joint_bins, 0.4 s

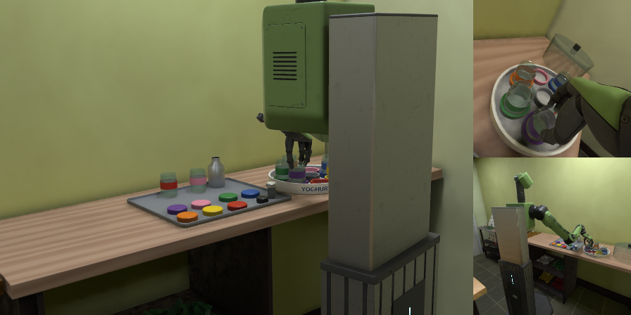R joints 20 39 82 -98 78, 482 -532 91, 0 0 -100, -1 -100 0, 43, tips 15 17 124, 24 75 125, 6 75 125, -10 43 55. Torso joints 796. Base. Camera -599 920 496, 67 -72 -21, -74 -68 -3

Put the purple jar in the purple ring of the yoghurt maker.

127 128 127 131 128 112 127 110 132 129 137 130 128 137 130 128 128 128 128 128 128 128
